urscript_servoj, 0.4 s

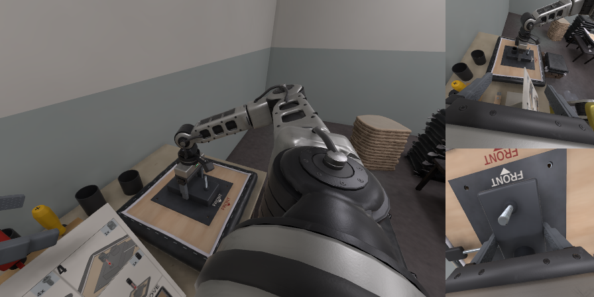R joints 94 80 -117 100 -93 67 -161, 375 -441 814, 0 0 -100, -2 100 0, 88. L joints 116 25 -114 104 -26 28 -53, 399 -95 1057, -6 -81 -58, -100 7 0, 110. Torso joints 385. Base. Head -64 33. Camera 80 -81 1278, 37 -75 -55, -90 -44 0
servoj([1.6422, 1.4046, -2.0377, 1.7446, -1.6318, 1.1767, -2.8089]) # right
rq_move(51) # right
servoj([2.0241, 0.4382, -1.9855, 1.8161, -0.4585, 0.4916, -0.9301]) # left
rq_move(0) # left
set_torso([0.385])
set_base([0.000, 0.000, 0.0000])
set_head([-1.1176, 0.5816])

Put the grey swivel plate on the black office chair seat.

servoj([1.6538, 1.4135, -2.0298, 1.7581, -1.6415, 1.1956, -2.8022]) # right
rq_move(75) # right
servoj([2.0247, 0.4422, -1.9860, 1.8212, -0.4594, 0.4893, -0.9308]) # left
set_head([-1.1149, 0.5816])
